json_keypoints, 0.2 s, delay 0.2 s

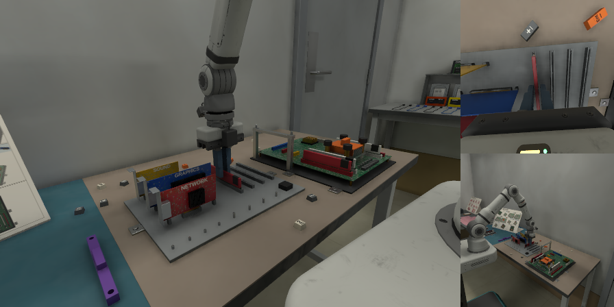R 567 -2 35, 0 -2 -100, 13 -99 2, 13. Base. Camera 83 274 268, 81 -50 -32, -54 -84 -3
{"arm": {"points": [567.0, -0.4, 155.0, 565.0, 13.9, 34.7, 569.1, -18.5, 35.2]}, "base": [0.0, 0.0, 0.000]}

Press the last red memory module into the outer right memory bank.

{"arm": {"points": [567.1, -0.4, 154.5, 566.1, 7.6, 34.3, 568.6, -12.2, 34.6]}, "base": [0.2, 0.0, 0.000]}
